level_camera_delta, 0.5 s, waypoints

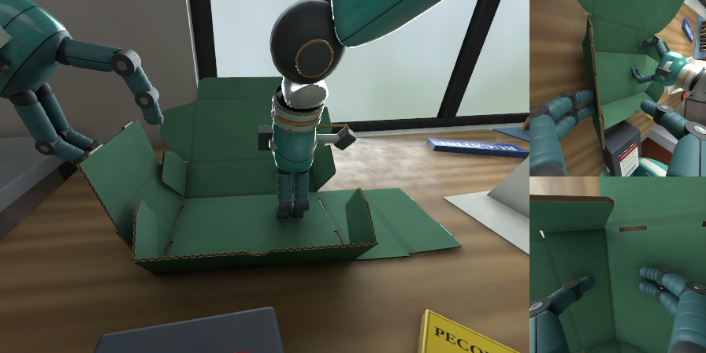R 33 223 347, -4 94 34, 8 35 -93, 59, tips 0 -39 138, 12 36 138, -12 37 138. L -150 96 258, 59 79 19, 81 -59 -3, 61, tips 0 39 138, 12 -39 138, -12 -38 139. Base. Head -7 29. Camera 246, 0 49 87, 100 0 0

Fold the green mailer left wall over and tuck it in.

R500509498500500500516t500500499i500516502m500514502 L499499501500500500499t500500500i500501501m500500500
